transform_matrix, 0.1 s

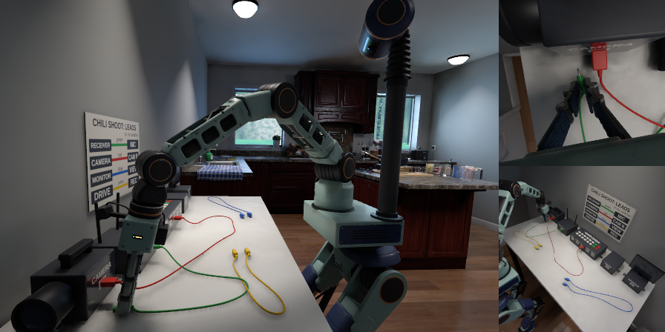R 628 313 24, 22 3 -98, 12 -99 0, 13. Base. Camera 446 819 352, -13 -99 -10, -99 13 2
matrix: 0.969 0.122 0.217 0.628 0.118 -0.993 0.029 0.313 0.219 -0.002 -0.976 0.024; gripper: 0.013
base: 0.000 0.000 0.000

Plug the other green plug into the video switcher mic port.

matrix: 0.969 0.121 0.216 0.628 0.118 -0.993 0.028 0.313 0.218 -0.002 -0.976 0.020
